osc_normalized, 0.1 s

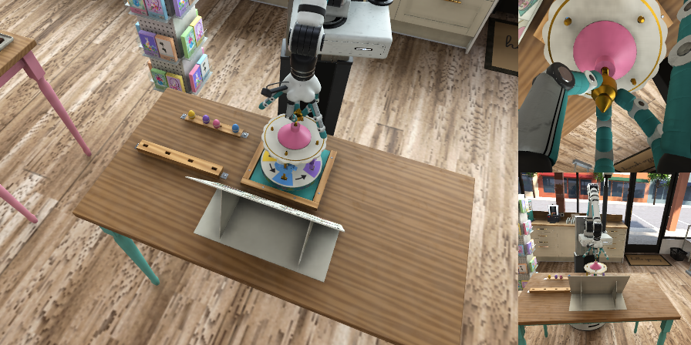R 455 -60 270, 0 0 -100, -90 43 0, 21, tips 0 -17 146, 100 -33 140, 10 16 146, -12 15 147, -99 -33 140. Base. Camera 1189 -73 1061, -55 -7 -83, -12 99 -1

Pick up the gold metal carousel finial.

[0.000, 0.000, -0.015, 0.000, 0.000, 0.000, 0.92, 0.000, 0.000, 0.000, 0.000, 0.000, 0.000, 0.000, 0.000, 0.000, 0.000, 0.000, 0.000, 0.000, 0.000, 0.000, 0.000, 0.000, 0.000]
